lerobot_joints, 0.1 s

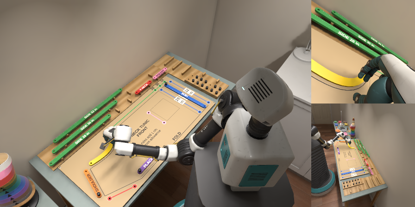R joints 24 -6 83 -35 -80 49, 545 -273 80, 2 -2 -100, 65 -76 3, 31, tips 15 23 125, 23 69 125, 6 70 125, -10 40 66, -21 39 59. Torso joints 405. Base. Camera 327 491 1248, -1 -66 -75, -100 1 0
{"j1.pos": 23.5, "j2.pos": -5.5, "j3.pos": 83.2, "j4.pos": -34.6, "j5.pos": -80.1, "j6.pos": 48.7, "grip.pos": 33, "thumb_x.pos": 14.9, "thumb_y.pos": 23.2, "thumb_z.pos": 124.5, "index_x.pos": 23.2, "index_y.pos": 69.2, "index_z.pos": 125.3, "middle_x.pos": 6.0, "middle_y.pos": 69.8, "middle_z.pos": 125.3, "ring_x.pos": -9.6, "ring_y.pos": 40.0, "ring_z.pos": 65.7, "little_x.pos": -21.5, "little_y.pos": 38.8, "little_z.pos": 59.4, "t1.pos": 404.8, "forward.pos": 0.0, "left.pos": 0.0, "turn_left.pos": 0.0}

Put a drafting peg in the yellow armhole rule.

{"j1.pos": 23.5, "j2.pos": -5.5, "j3.pos": 83.2, "j4.pos": -34.6, "j5.pos": -80.1, "j6.pos": 48.6, "grip.pos": 32, "thumb_x.pos": 15.0, "thumb_y.pos": 22.9, "thumb_z.pos": 124.6, "index_x.pos": 23.1, "index_y.pos": 68.8, "index_z.pos": 125.3, "middle_x.pos": 6.0, "middle_y.pos": 69.2, "middle_z.pos": 125.3, "ring_x.pos": -9.7, "ring_y.pos": 40.5, "ring_z.pos": 65.5, "little_x.pos": -21.0, "little_y.pos": 39.1, "little_z.pos": 59.6, "t1.pos": 404.8, "forward.pos": -0.4, "left.pos": -0.5, "turn_left.pos": -0.1}
